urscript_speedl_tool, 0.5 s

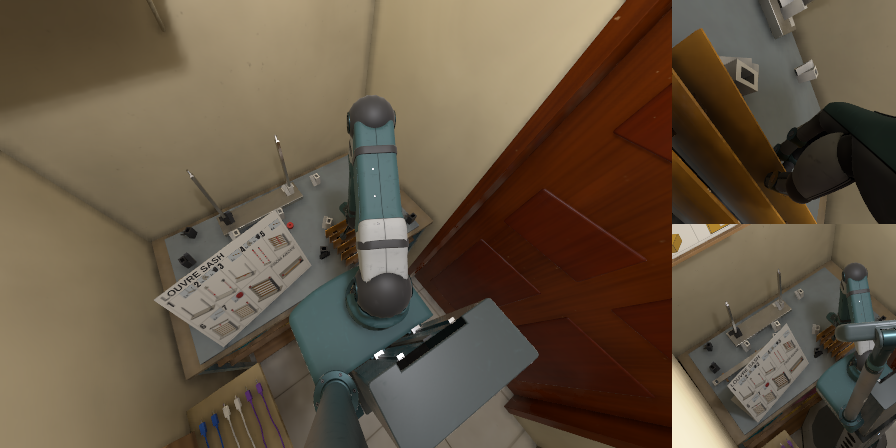R 72 843 541, 35 91 22, -54 0 84, 2, tips 15 37 124, 24 54 126, 7 54 125. Base. Camera 1695, 0 86 51, 100 0 0

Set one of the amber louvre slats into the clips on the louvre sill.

speedl(in_tool([-0.020, -0.001, -0.042, 0.00, 0.00, 0.00]), a=5)
rq_move(255)
set_thumb([0.000, 0.000, 0.000])
set_index([0.000, 0.000, 0.000])
set_middle([0.000, 0.000, 0.000])
set_base([0.000, 0.000, 0.000])
